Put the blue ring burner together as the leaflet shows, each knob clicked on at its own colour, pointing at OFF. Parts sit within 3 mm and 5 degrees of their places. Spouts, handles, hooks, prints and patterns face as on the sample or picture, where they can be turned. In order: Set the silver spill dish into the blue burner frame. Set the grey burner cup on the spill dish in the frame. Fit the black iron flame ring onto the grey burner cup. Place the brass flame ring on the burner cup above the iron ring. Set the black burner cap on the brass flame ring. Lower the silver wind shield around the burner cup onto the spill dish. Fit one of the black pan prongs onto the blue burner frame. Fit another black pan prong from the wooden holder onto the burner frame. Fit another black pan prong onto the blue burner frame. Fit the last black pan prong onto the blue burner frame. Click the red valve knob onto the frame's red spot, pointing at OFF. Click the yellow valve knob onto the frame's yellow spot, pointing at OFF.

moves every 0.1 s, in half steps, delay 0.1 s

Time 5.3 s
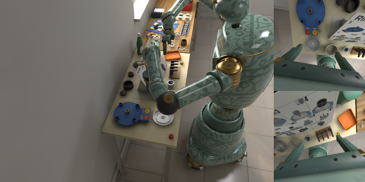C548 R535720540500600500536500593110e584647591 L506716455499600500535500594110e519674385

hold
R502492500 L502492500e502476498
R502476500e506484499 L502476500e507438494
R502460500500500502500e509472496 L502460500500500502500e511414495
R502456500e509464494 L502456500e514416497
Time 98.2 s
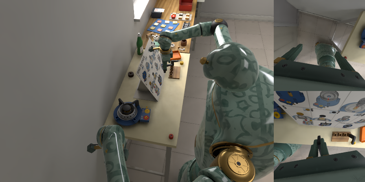C548 R525730499500600501493499600010e597663503 L467707336500600500526500597110e491652267

R444498404498484500500e433516503
R439498409500484500500e422514499
R434498414500486500500e410512493
R430500417500486500500
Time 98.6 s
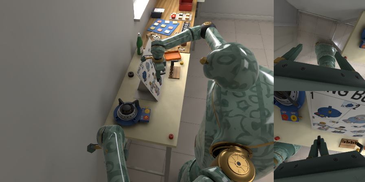C548 R512730480501600501482500598010e580666503 L467707336500600500526500597110e491652267

R425498422500484500500
R420498425498484500500
R417498430498484502500
R414498435500486502500
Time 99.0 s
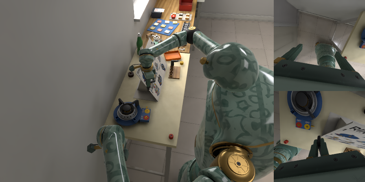C548 R497730466501600500472500596010e564669499 L467707336500600500526500597110e491652267

R409498438500484502500
R407500441500484500500
R408502445500484500500
R406506445498486502500
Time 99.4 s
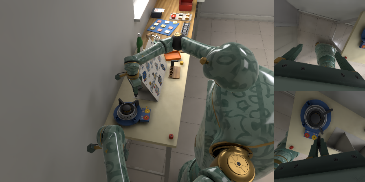C548 R478731453501600501461500592010e544670489 L467707336500600500526500597110e491652267

R407514449498486502500
R409528448500484502500
R414542452500484502500
R430560460500486502500
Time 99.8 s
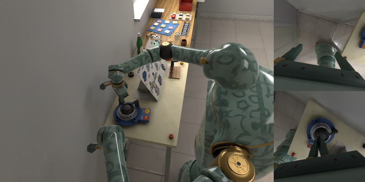C548 R458735441501600500451500587010e527672472 L467707336500600500526500597110e491652267

R447570473500486502500
R468566485500488502500
R487548495500492502500
R498526502
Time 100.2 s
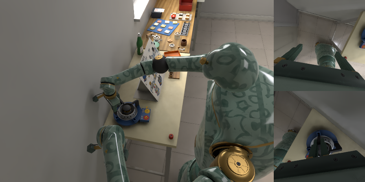C548 R448750436501600500443500582010e517679452 L467707336500600500526500597110e491652267

R501510504
hold
hold
hold
